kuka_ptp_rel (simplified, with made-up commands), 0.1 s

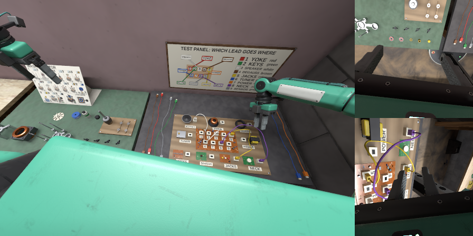R joints 90 45 -116 87 108 -102 -76, 496 -348 215, -64 -19 -74, -65 -38 66, 30. L joints -47 82 72 111 94 -116 15, 377 582 467, 0 0 -100, 0 -100 0, 110. Torso joints 805. Base. Camera 123 15 761, 52 11 -85, 20 -98 0

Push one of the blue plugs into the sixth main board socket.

R: PTP_REL {A1 -0.31, A2 2.17, A3 -0.67, A4 0.08, A5 -1.45, A6 -0.37, A7 4.30}
L: PTP_REL {A1 -0.24, A2 -0.32, A3 -0.29, A4 0.29, A5 -0.29, A6 0.47, A7 -0.07}
SET_torso({t1 4.4})
